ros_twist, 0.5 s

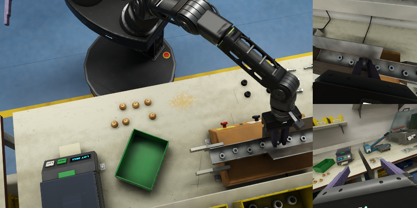R 450 -260 280, 81 51 -28, 54 -84 4, 110. L 257 862 237, 24 40 -88, 69 -71 -14, 20. Camera 704 634 1337, -28 -17 -94, -54 84 1

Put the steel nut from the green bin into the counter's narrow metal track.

right_twist: {linear: {x: 0.000, y: 0.000, z: 0.000}, angular: {x: 0.00, y: 0.00, z: 0.00}}
right_gripper: {position: 0.110}
left_twist: {linear: {x: 0.003, y: -0.001, z: -0.031}, angular: {x: 0.00, y: 0.00, z: 0.02}}
left_gripper: {position: 0.035}
